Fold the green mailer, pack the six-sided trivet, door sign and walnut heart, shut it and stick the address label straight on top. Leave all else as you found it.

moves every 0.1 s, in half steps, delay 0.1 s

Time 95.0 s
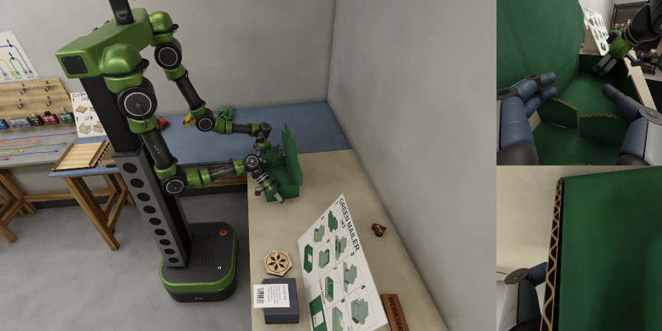C540 R518747483559580510483500599007t500487628i512512629m488510630e402692465 L509730535546507411411511455064t500541640i512460641m488460642e421690578

L499512486
L500510476
L500502476
L500496479
L499486486
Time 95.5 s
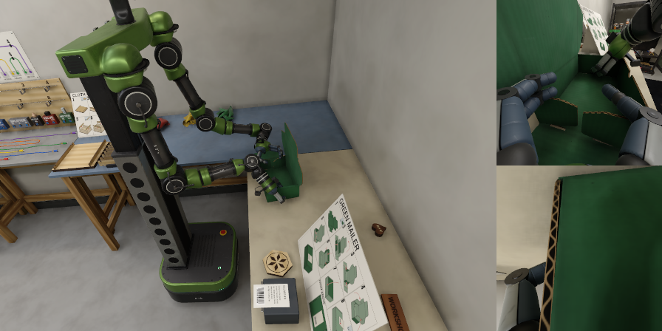C540 R518747483559580510483500599007t500487628i512511629m488509630e402692465 L509730533545507411411511456065t500542640i512460641m488460641e422690577

L498480493498496496500t500499501
L498474511501488493500m500500501
L495472530502480491500
L494470543502474491500m500499500
L495470549505472491500
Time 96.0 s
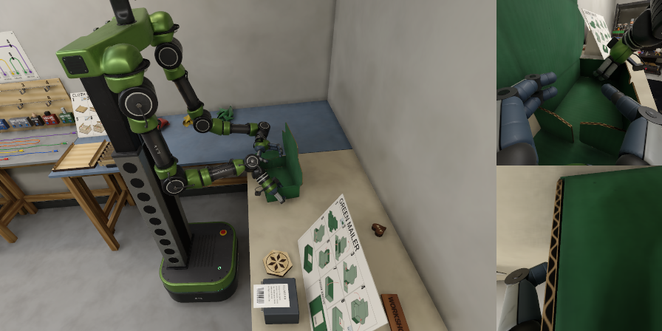C540 R518747483559580510483500599007t500487628i512512629m488509631e402692465 L509726534550506413414514451064t500541641i512460641m488460642e416691577

L495470549505470491500
L496472547506472490500t500496494i500504494m500504494
L498482536513482482500t500495493i500505493m500505493
L500496521521494476500t500496493i500505493m500505493
L501506514529504470500t500496494i500504494m500504494
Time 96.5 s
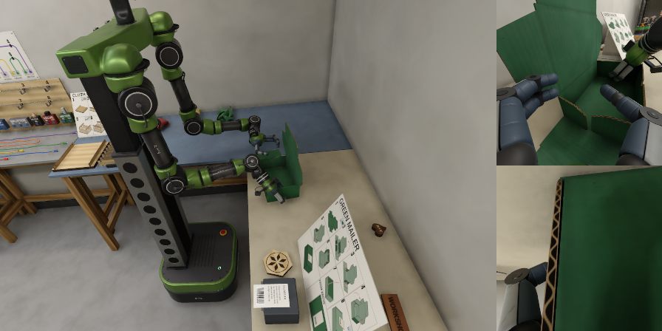C540 R518747483559580510483500599007t500487628i512511629m488509631e402692465 L508720544566506425426523437057t500538636i512464637m488464637e404692575

L502510510532508467500t500498500i500502500m500502500
L502512510533510468500t500493498i500505499m500505499
L501512508533510468500t500498500i500501500m500501500
L499512510533512468500t500495497i500503498m500504498
L496514510535514469500t500494497i500504498m500505498
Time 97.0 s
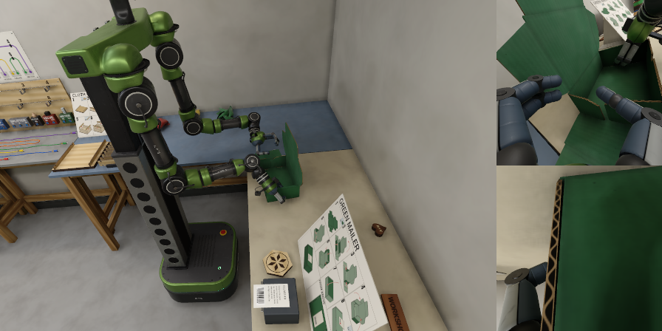C540 R518747483559580510483500599007t500487628i512511629m488509631e402692465 L509722546564508423432552449045t500531632i512469633m488469633e404692575

L497514513535514469500t500494497
L497514513534516471500t500504499i500498499m500497499
L495516514534516471500
L495514514535518472500
L493516517537518474500
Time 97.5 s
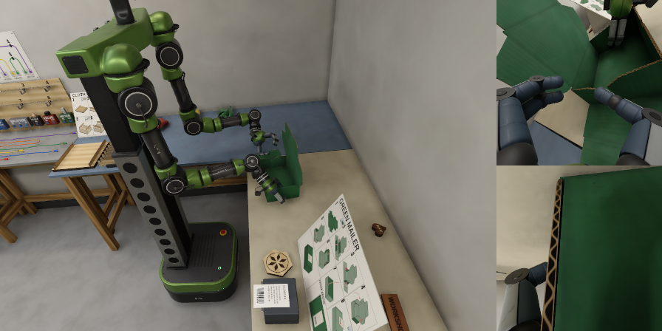C540 R518747483559580510483500599007t500487628i512511629m488509631e402692465 L508725549558514420442576471043t500530629i512470631m488470631e404692575

L494516519535520475500
L493518520535520475500
L493516523534522477500
L492516525535522478500
L492516527537524479500
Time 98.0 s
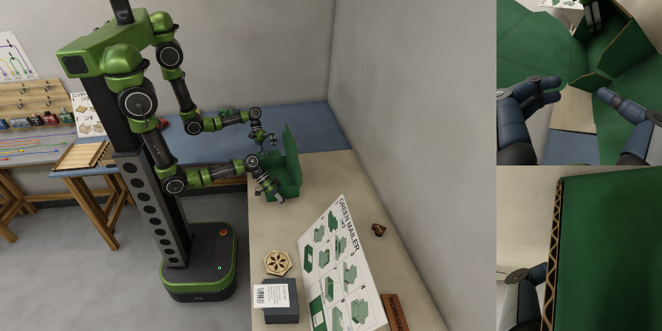C540 R518747483559580510483500599007t500487628i512511629m488509631e402692465 L507729553549525417455589500048t500533629i512468631m488468631e405692575

L491516529537524479500
L489518530537524482500
Rt500502499m500495497 L488518535536524484500
L488516538537526485500
L488514540537526485500
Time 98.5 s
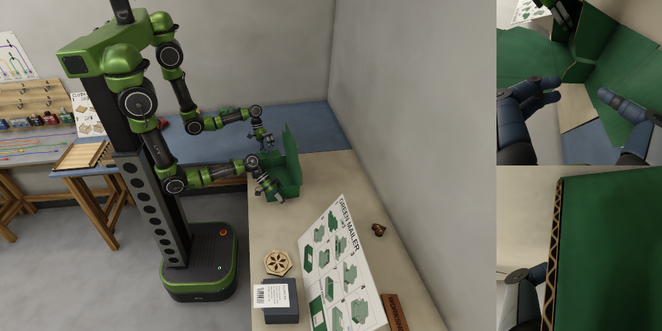C540 R518747483559580510483500599007t500487628i512511629m488509630e402692465 L505733559539540417471591530048t500533629i512468631m488468631e405692575

L487514542537526488500
L486514543537528488500
L486512546538528490500
L486512549538528490500
L486510549536526492500
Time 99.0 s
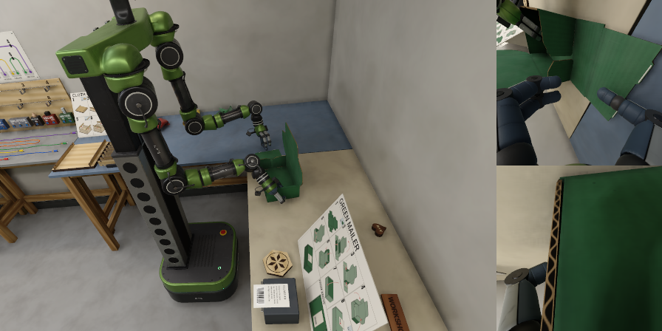C540 R518747483559580510483500599007t500487628i512511629m488509630e402692465 L502737568528559424488581558048t500533629i512468631m488468631e406692576

L490506536527518494500
L493502520514510499500
hold
hold
hold
